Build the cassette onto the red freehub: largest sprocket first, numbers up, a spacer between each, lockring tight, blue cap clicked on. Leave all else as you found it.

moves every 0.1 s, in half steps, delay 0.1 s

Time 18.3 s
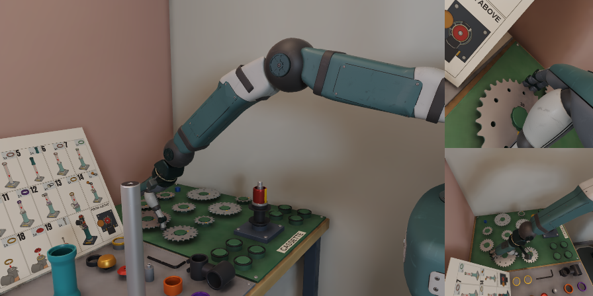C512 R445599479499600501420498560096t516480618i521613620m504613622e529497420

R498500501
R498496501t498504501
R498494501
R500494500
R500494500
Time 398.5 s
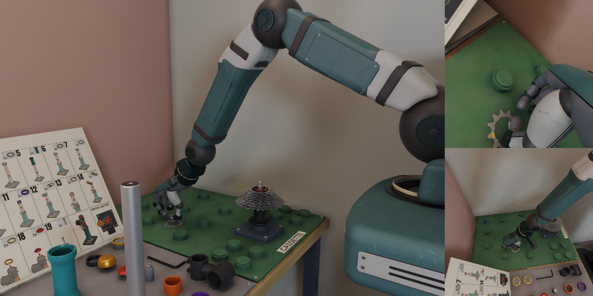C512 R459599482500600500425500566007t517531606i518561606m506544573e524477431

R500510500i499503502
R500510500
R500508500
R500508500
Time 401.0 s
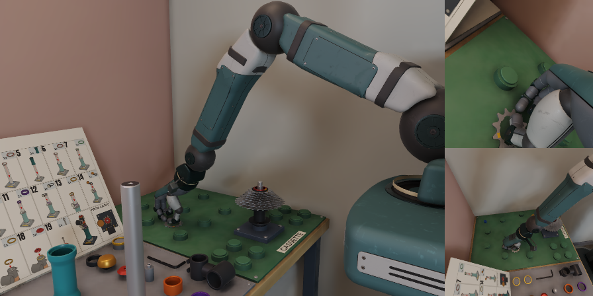C512 R459602482499600500425499566000t518535606i519557607m506544573e523479432

Rt501508496i501493497m500500497
Rm500500497
Rm500500497
Rm500500497
hold
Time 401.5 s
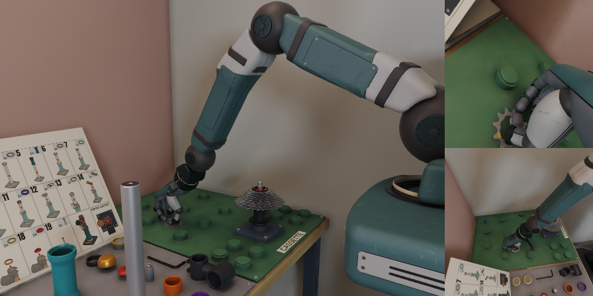C512 R459602482499600500425499566000t518536606i519556607m507544568e523479432

Rm500500497
hold
R504504499m500500497
hold
R502502500
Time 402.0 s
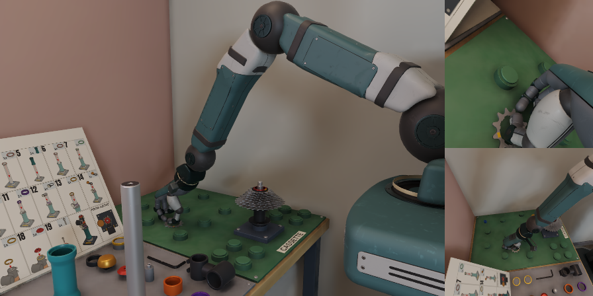C512 R459602482499600500425499566000t518536606i519556607m507544564e523479431

Rm500501499
hold
R502500500
hold
R500498500
R500496500
R500496500
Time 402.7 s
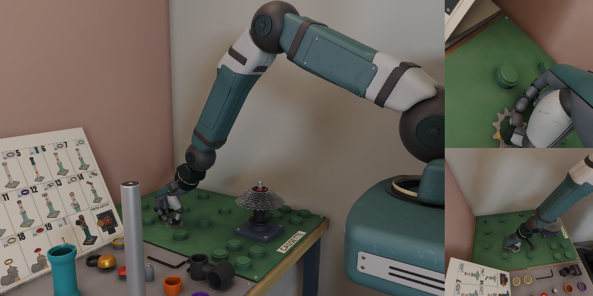C512 R459602482500600500425500566000t518535606i519556607m507545563e523479431

R500496500
hold
hold
hold
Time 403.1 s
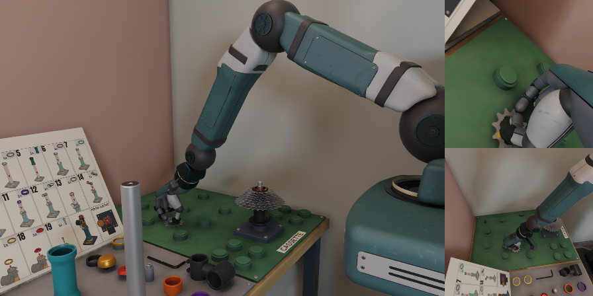C512 R459601482500600500425500566000t518535606i519556607m507545563e523478431

R500492500
R500484500
R500482500
R502484500
R506484499
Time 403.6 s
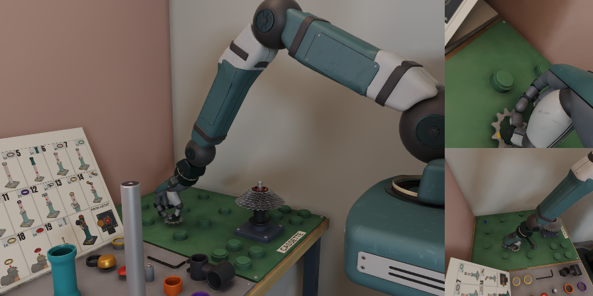C512 R459598482499600500425500566000t518535606i519556607m507545563e524476430

R513484499
R521490499500502500500
R529498500500504500500
R531502501
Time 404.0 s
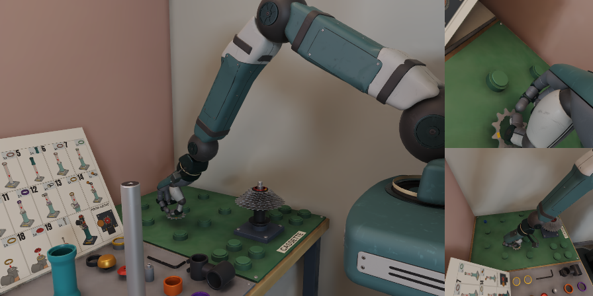C512 R463596482500600500426500567000t518535606i519556607m507545563e527473430

R531502499500504500500
R533500499
R533500501500504498500
R531500501498504500500
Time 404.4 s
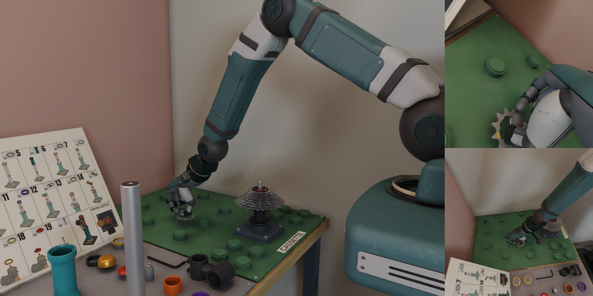C512 R470596482500600500428500569000t518535606i519556607m507545563e529471430

R531502501498504500500
R533502499500504500500
R533500501500504500500
R531500501500504500500
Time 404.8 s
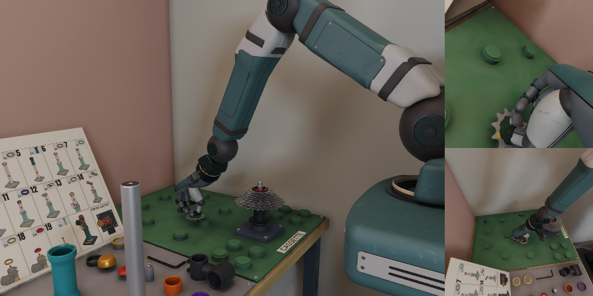C512 R476596482500600500430500571000t518535606i519556607m507545563e532469431

R527500500500504500500
R518500500
hold
hold
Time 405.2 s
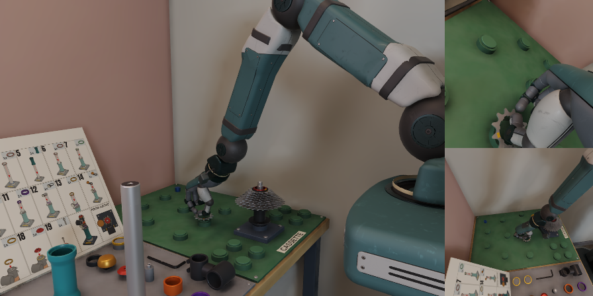C512 R481596482500600500432500573000t518535606i519556607m507545563e533468431

hold
R500504502
R500506502
R500506500
R500506500
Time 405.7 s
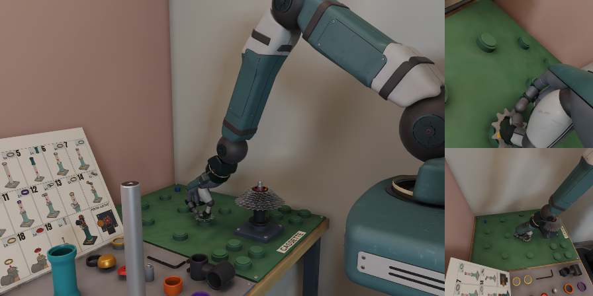C512 R481597482500600500432500573000t518535606i519556607m507545563e533468432

R500506500
hold
hold
R500500500
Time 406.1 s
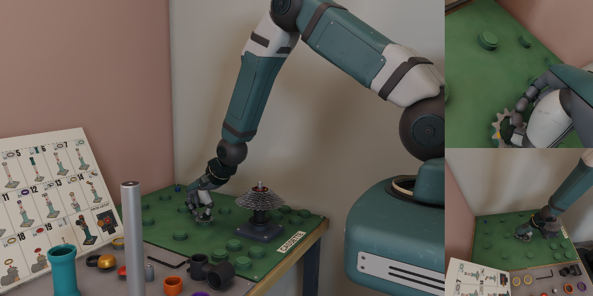C512 R481598482500600500432500573000t518535606i519556607m507545563e533469432

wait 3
Rt500504498i501496498
Rt500501500i500499500
Rt500498500i500502500
Rt500495500i499505500
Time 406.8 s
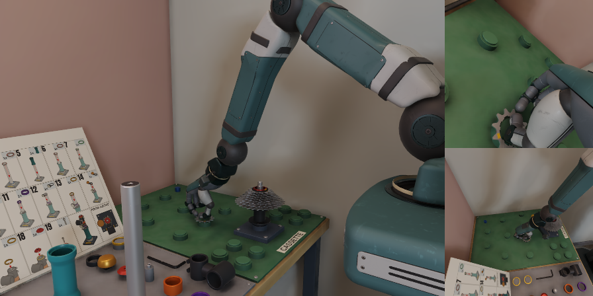C512 R480598482500600500432500573000t518535606i519556607m507545563e533469432

Rt500495501i499506500m500500501
Rt500497500i499505500m500499505
Rm500500506
Rm500500506
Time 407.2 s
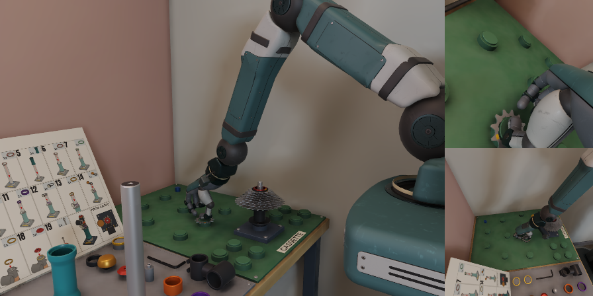C512 R480598482500600500432500573007t518531606i518562607m507544566e533469432

Rm500500505
Ri500501501m500499505
Rm500500502
Rm500500502
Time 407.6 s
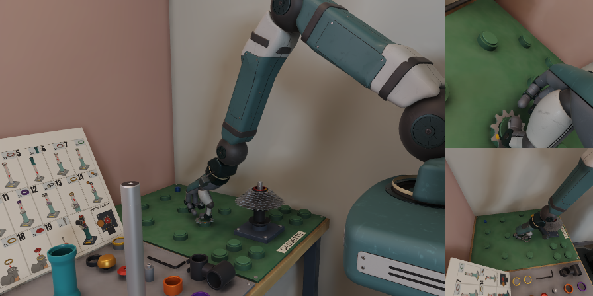C512 R480598482500600500432500573008t518531606i518564608m507544573e533469432

hold
R500490500
R500472500
R500460500
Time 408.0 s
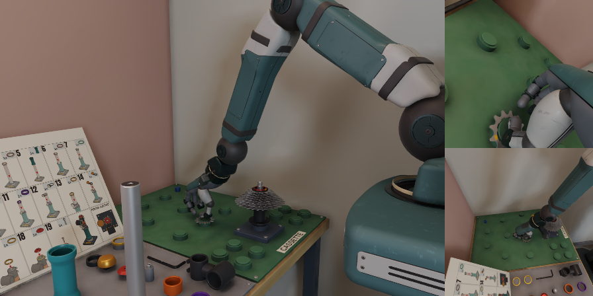C512 R480596482500600500432500573008t518531606i518564608m507544574e534467431

R500458500
R500468500
hold
hold
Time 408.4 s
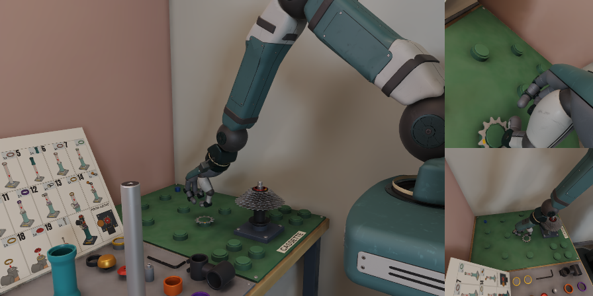C512 R480589482500600500432500573008t518531606i518564608m507544574e536463428

hold
Rt500498502i499503501m499500501
Rt500487512i499515506m499504513
Rt500465516i497541508m497527535
Rt498444504i501551503m497564538
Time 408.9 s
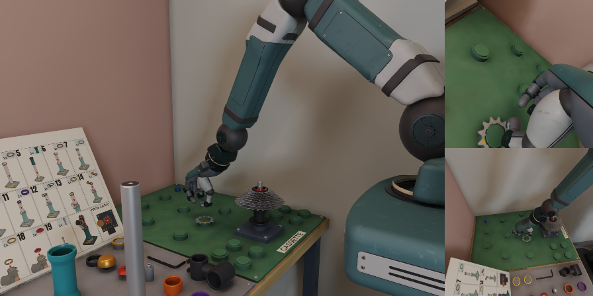C512 R480589482500600500432500573021t518524614i517573612m506545582e536463428

Rt496450492i505544495m499578520
Rt495467486i506528490m501557501
Rt499486490m501527494
Rt501495495i501506496m500511495
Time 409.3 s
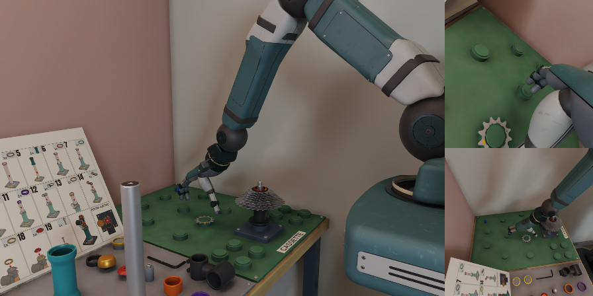C512 R480589482500600500432500573096t514468611i521626610m504622612e536463428

Rt502497497m500506497
R496496491505498505500t501506506i500488510m500490509
R489490475511496513500t500512510i500488510m500489510
R487486466515494516500t500512509i500487510m500488510
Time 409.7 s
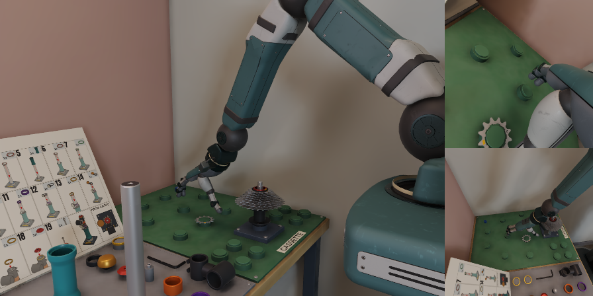C512 R480589481497600503431496572096t515467611i521624612m504624614e536462427

R489488467515492516500t500509505i500486509m500487508
R491492475512494511500t500505503i500487508m500487507
R494496488t500504502i500485506m500487505
Rt500503502i500493503m500489502
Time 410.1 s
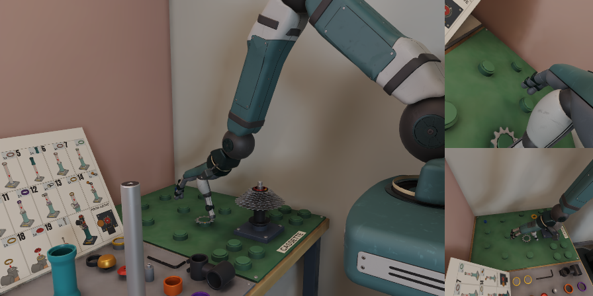C512 R477586475488599512429483568096t515479619i521607623m504608625e535461425

Rt500505502m500495500
Rt500508504i500496501m500496500
Rt500513504i500496500
Rt500503501i500498501m500499500
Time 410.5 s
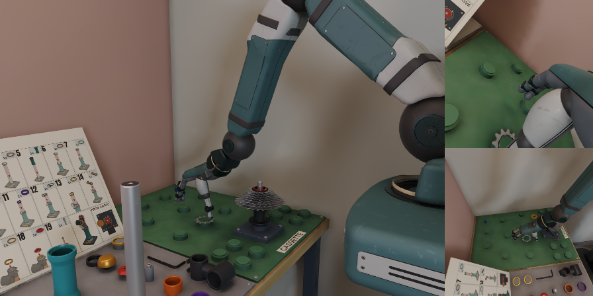C512 R477586475488599512429483568096t515486622i521600626m504600625e535461425

Rt500511502i500492501m500494500
Rt500504501i500501500m500500499
R500506500t500514501i500492499m500491500
R500522498t500513500i500493499m500489500
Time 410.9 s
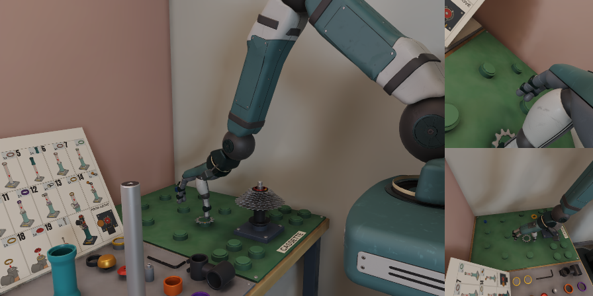C512 R477586475488599512429483568086t515495624i521596626m504597625e535461425

R500532498i500492499m500489500
R500532500t500504500m500495500
R500524502t500502500i500496500m500498500
R501518502t500505500i500497500m500498500
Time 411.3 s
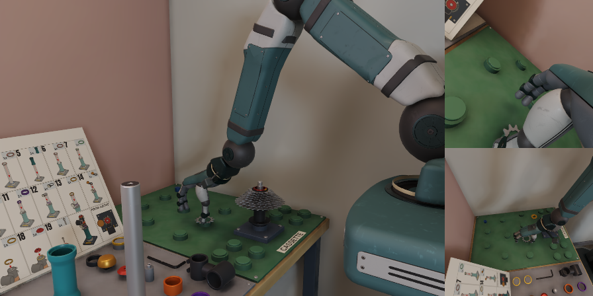C512 R477592475488599512429483568065t515507624i521588625m504586625e532465428

R501510506t500502500m500499500
R502504509500502500500t500505500i500497500m500498500
R504502509t500499500i500499500m500501500
R505500505
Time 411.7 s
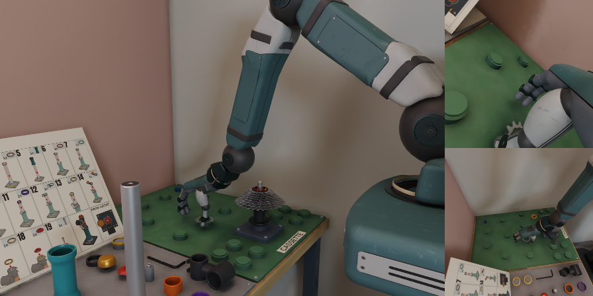C512 R477594476488599512429483569059t516511624i521584625m504584625e532467429

R508500502500502500500t499498500i500501500m500501500
R510500502
R510500502
R508500502500502500500t498500500
